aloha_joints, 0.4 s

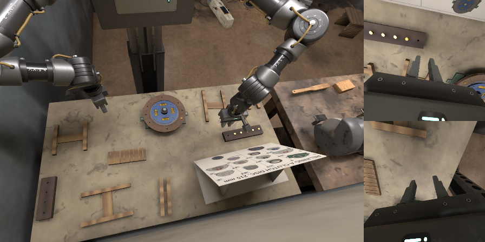R joints 82 34 -126 135 -64 -33 76, 299 -252 112, 0 0 -100, -94 -34 0, 43. L joints 86 36 -121 98 -57 -8 -32, 487 295 97, 0 0 -100, -4 -100 0, 22. Torso joints 917. Base. Camera 803 -69 878, -42 18 -89, 22 97 9
[1.493, 0.635, -2.110, 1.709, -0.996, -0.136, -0.558, 0.20, 1.426, 0.601, -2.192, 2.364, -1.119, -0.568, 1.318, 0.39, 0.917, 0.000, 0.000, 0.000]

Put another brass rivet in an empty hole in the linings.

[1.452, 0.666, -2.167, 1.494, -0.896, -0.047, -0.768, 0.20, 1.422, 0.602, -2.192, 2.360, -1.116, -0.571, 1.312, 0.39, 0.918, 0.000, 0.000, 0.000]
